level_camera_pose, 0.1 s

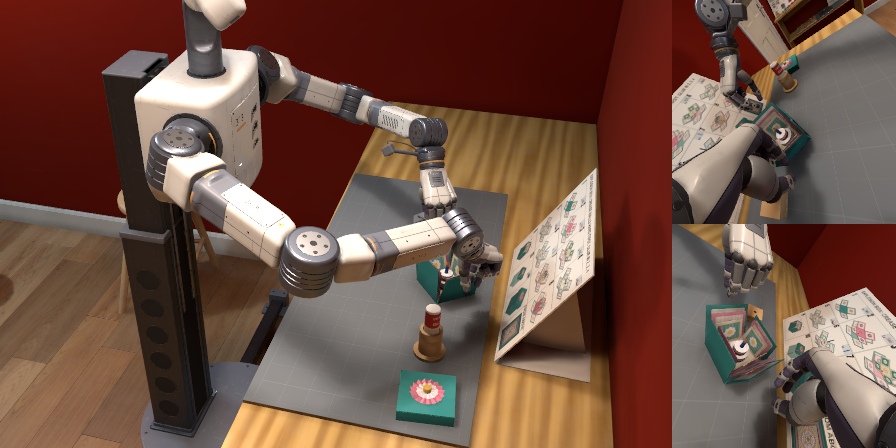R 295 1017 1305, 0 100 1, 63 0 77, 12, tips 15 33 125, 23 60 125, 6 60 125, -10 41 66, -21 39 59. L 228 1018 1526, 1 100 0, -18 0 98, 4, tips 15 -33 124, 16 -60 125, 6 -44 74, -10 -40 66, -21 -39 59. Base. Camera 1123, 0 55 83, 100 -1 0
R574754576500600501563500577012t500500500i500500500m500500500r500500500l500500500 L557754631501600500482500598004t500500500i500500500m500500500r500500500l500500500 B500500500

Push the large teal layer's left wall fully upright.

R577757577500600500564500577012i501500501r500501500 L554757631501600500482500598004m500500499r499500500
